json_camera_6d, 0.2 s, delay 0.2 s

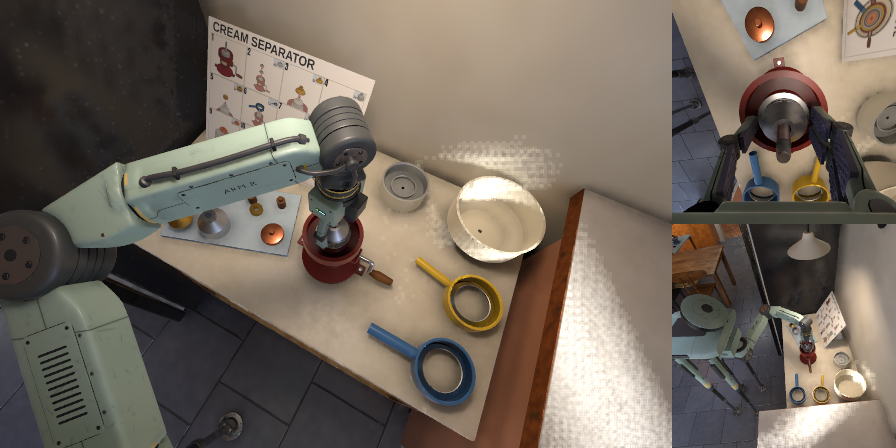R -3 4 582, -4 44 90, 58 -72 38, 66. Base. Camera 690, 4 -44 -90
{"arm": {"position": [-0.003, 0.004, 0.582], "rotation": [-0.812, -0.539, 0.224, 0.582, -0.720, 0.378], "gripper": 0.066}, "base": [0.000, 0.000, 0.000]}

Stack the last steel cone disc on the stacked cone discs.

{"arm": {"position": [-0.007, -0.004, 0.570], "rotation": [-0.812, -0.539, 0.225, 0.583, -0.720, 0.377], "gripper": 0.066}, "base": [0.000, 0.000, 0.000]}
